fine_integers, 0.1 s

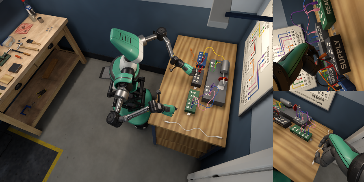R 419 -392 231, 0 35 -94, 100 -8 -3, 9, tips 18 30 107, 18 64 108, 6 44 74, -10 40 66, -22 39 60. L 638 31 120, 78 36 -51, -42 91 -2, 0, tips 18 -37 105, 19 -54 107, 7 -45 63, -10 -43 56, -22 -42 51. Base. Camera 367 -881 1347, -16 48 -86, 99 12 -11
41898,-39181,23102,-21108,-19302,-3518,924,1751,2970,10656,1762,6392,10761,643,4395,7371,-1008,4044,6615,-2165,3921,5977,63849,3087,12034,-4726,20640,2415,0,1819,-3697,10529,1933,-5377,10688,665,-4462,6265,-985,-4312,5595,-2190,-4192,5121,0,0,0

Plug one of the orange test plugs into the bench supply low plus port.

41874,-39168,23066,-21109,-19303,-3515,936,1739,2910,10625,1727,6381,10747,641,4401,7388,-1011,3990,6585,-2141,3922,5991,64878,2366,12503,-3735,19584,2060,39,1844,-4039,10343,1970,-5121,10564,663,-4463,6256,-996,-4296,5617,-2155,-4195,5129,3,9,-2
